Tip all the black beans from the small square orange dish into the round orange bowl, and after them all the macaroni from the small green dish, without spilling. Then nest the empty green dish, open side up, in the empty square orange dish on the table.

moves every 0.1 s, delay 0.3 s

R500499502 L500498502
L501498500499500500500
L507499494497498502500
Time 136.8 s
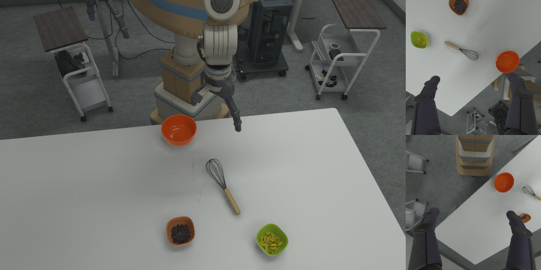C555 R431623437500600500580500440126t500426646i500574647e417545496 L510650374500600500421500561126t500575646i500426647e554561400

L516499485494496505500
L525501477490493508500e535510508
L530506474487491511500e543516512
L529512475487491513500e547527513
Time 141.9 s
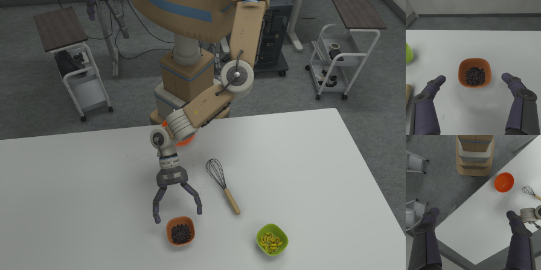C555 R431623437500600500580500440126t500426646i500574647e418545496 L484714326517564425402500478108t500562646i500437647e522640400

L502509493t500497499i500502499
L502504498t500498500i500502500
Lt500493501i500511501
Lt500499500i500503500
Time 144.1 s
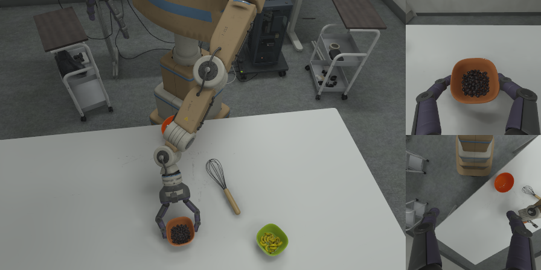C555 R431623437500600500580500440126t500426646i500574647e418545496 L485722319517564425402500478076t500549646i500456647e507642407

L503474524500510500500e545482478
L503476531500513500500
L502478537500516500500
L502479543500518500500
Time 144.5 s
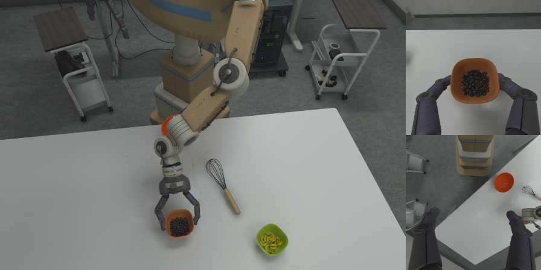C555 R431623437500600500580500440126t500426646i500574647e418545496 L485712327509564424401500488076t500549646i500456647e527636396

L502482547501518500500
L502485550503518501500
L501487550505517503500
L501489549508515504500
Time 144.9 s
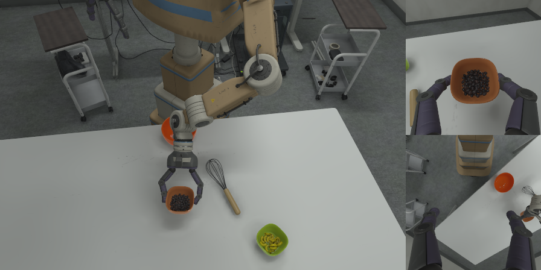C555 R431623437500600500580500440126t500426646i500574647e417545496 L485704343491564424401499511076t500549646i500456647e545629393

L501490549509515504500
L501491551510515504500
L501492552510515504500
L501494552510515503500
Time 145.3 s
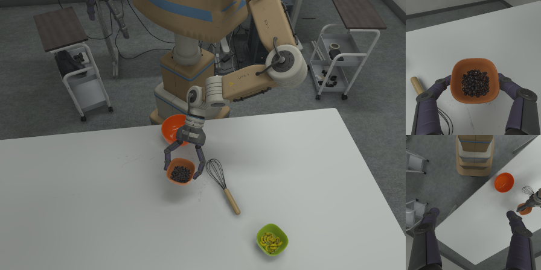C555 R431623437500600500580500440126t500426646i500574647e417545496 L485700365471570435406492534076t500549646i500456647e557621393

L501495553511516503500
L500496552511516502500
L500497552511516502500
L501498550511515501500
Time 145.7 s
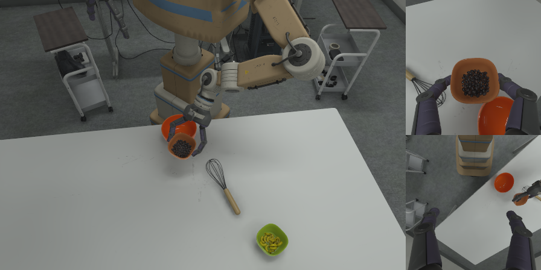C555 R431623437500600500580500440126t500426646i500574647e417545496 L485698387455577455417481552076t500549646i500456647e567618396

L500499547511515500500
L500500546511515499500
L500501543510515499500
L500501536509513499500
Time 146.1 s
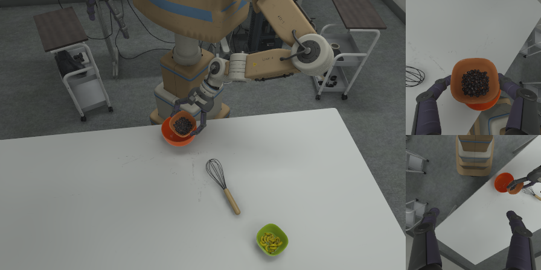C555 R431623437500600500580500440126t500426646i500574647e417545496 L484698411446582483432469567076t500549646i500456647e570618397

L500501527508510499500
L500501519506507499500
L499500513503505499500
L500500507502503499500
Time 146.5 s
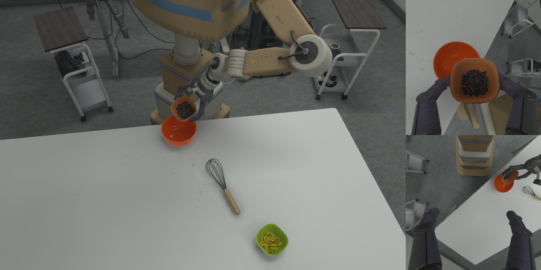C555 R431623437500600500580500440126t500426646i500574647e417545496 L484699425445584501443462573076t500549646i500456647e569618397

L500499503
hold
hold
hold
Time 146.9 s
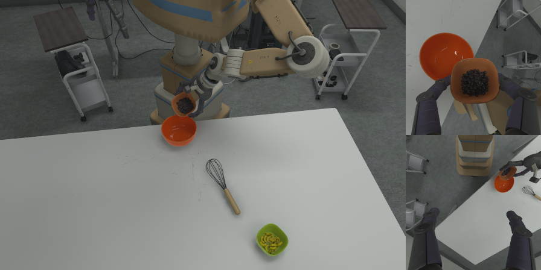C555 R431623437500600500580500440126t500426646i500574647e417545496 L484699428446584507446460574076t500549646i500456647e567618396

hold
hold
L499499501
hold
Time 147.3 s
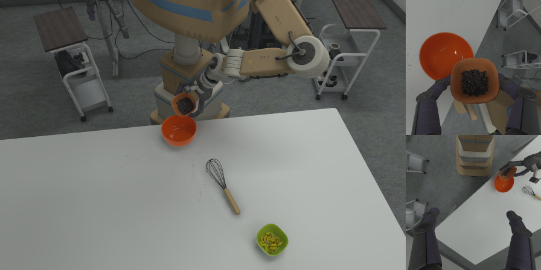C555 R431623437500600500580500440126t500426646i500574647e417545496 L484699428446584507446460574076t500549646i500456647e567618396

hold
L499499501501499500500
L498499501503497499500
L496498501506495498500
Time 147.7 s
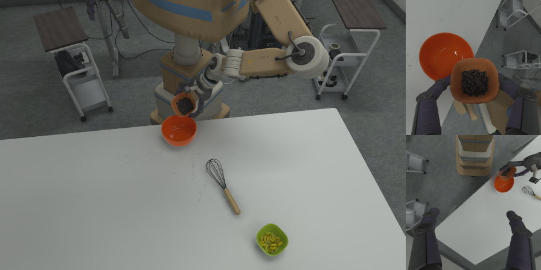C555 R431623437500600500580500440126t500426646i500574647e417545496 L484699428446584507446460574076t500549646i500456647e567618396

L495498500509494498500
L494499500512492498500
L494500499513489498500
L493501498514488498500
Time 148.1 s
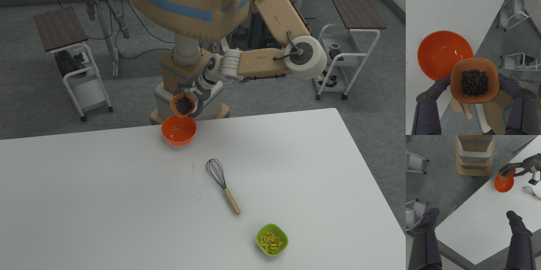C555 R431623437500600500580500440126t500426646i500574647e417545496 L483699428447584511441454566076t500549646i500456647e565618395

L493502498515489499500
L494502497515489500500
L495502497515489500500
L496501496515489501500
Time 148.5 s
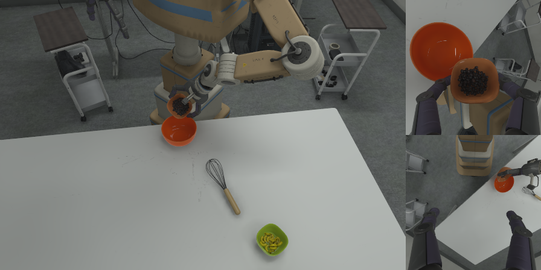C555 R431623437500600500580500440126t500426646i500574647e417545496 L479700427446582522429443541076t500549646i500456647e563618394

L496500496514489502500
L496500495514489502500
L497500495515489503500
L499500495514489504500
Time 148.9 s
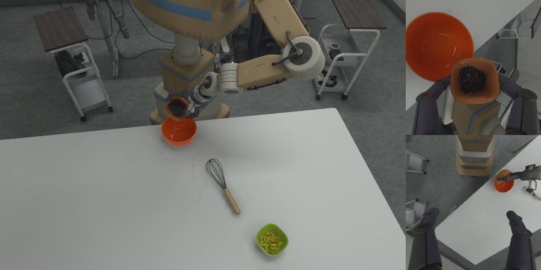C555 R431623437500600500580500440126t500426646i500574647e417545496 L477701425441575530426435515076t500549646i500456647e565619395

L499499495513490504500
L499499496512490504500
L499499496511491504500t500487500i500521498
L500499496510491504500
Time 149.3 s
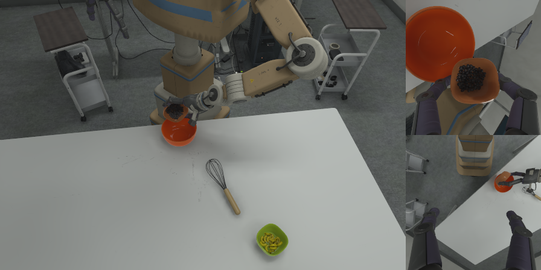C555 R431623437500600500580500440126t500426646i500574647e417545496 L477702422433566534428431492076t500549646i500456647e568620397

L500499497510491505500
L501499497510491505500
L501499496510491505500
L501498497510492506500
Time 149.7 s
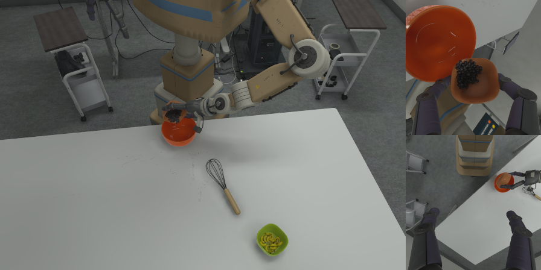C555 R431623437500600500580500440126t500426646i500574647e417545496 L476701420424555535435430470076t500549646i500457647e570623399

L501498497510492507500
L502499497509491507500
L502499497509491507500
L502499497509491507500
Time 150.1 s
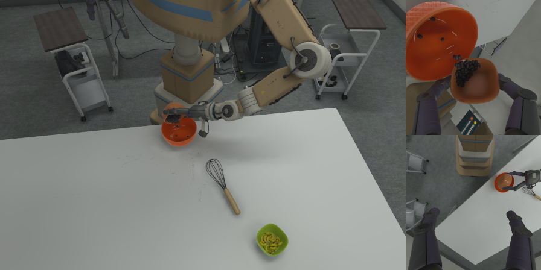C555 R431623437500600500580500440126t500426646i500574647e417545496 L476701418416543532446431452076t500549646i500457647e572626402

L503499497509491507500
L503499497509491507500
L503499498508491508500
L503499499506493507500
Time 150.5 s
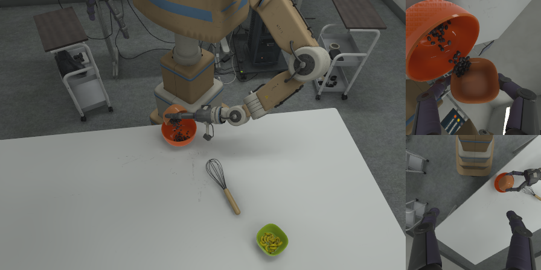C555 R431623437500600500580500440126t500426646i500574647e417545496 L478701416407528524463435434076t500549646i500457647e574631405

L503499499505494505500
L501499500503496504500
L501499501502497503500
hold
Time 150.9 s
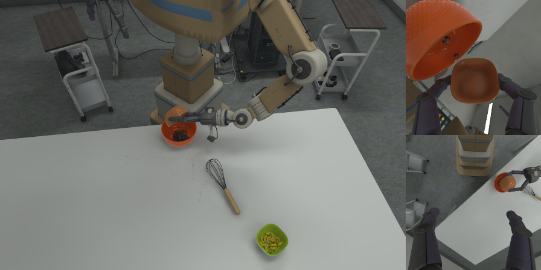C555 R431623437500600500580500440126t500426646i500574647e417545496 L479701414403518517475438426076t500549646i500457647e574636409

L500498501501499501500
hold
hold
L499499502498501498500
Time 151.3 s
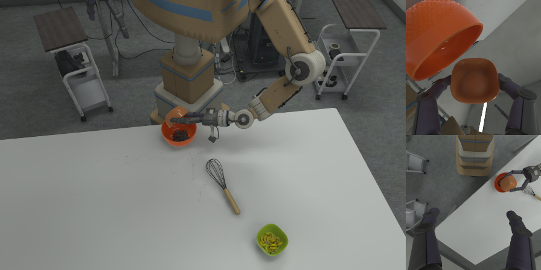C555 R431623437500600500580500440126t500426646i500574647e417545496 L479701414402515515479439423076t500549646i500457647e574638410

L499498503497503497500
L498498502497504497500
L498498502496504496500
L497497504493507493500
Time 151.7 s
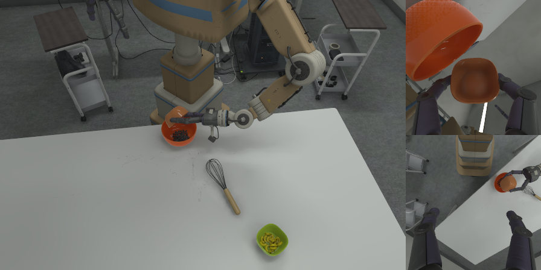C555 R431623437500600500580500440126t500426646i500574647e417545496 L479701414403517516477438425076t500549646i500457647e574637409

L496497505491510491500
L496497506489511491500e495481485
L496497507488511491500
L497497507488511491500
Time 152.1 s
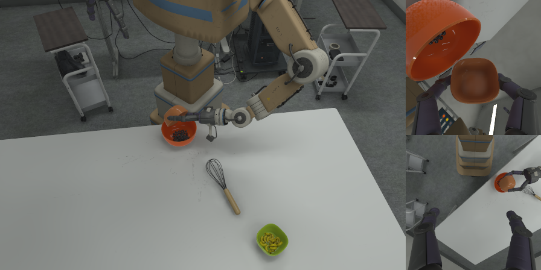C555 R431623437500600500580500440126t500426646i500574647e417545496 L478701416407528524463434434076t500549646i500457647e574631405

L498497508487512491500
L497497508486512491500
L498498507487512492500
L499497507487512493500
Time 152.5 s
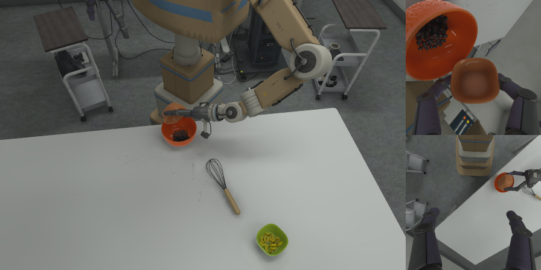C555 R431623437500600500580500440126t500426646i500574647e417545496 L476700418417545532445430455076t500549646i500457647e572624401

L499496508486512494500
L500497508485511495500
L500497508485511495500
L501496508485512495500
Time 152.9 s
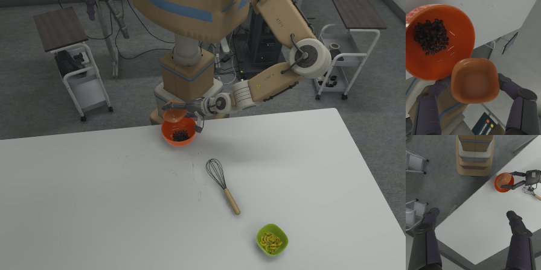C555 R431623437500600500580500440126t500426646i500574647e417545496 L476700421429561535431430481076t500549646i500457647e570620398

L502496508486512496500
L502496508486511497500
L503496508485511498500
L504496507485512499500
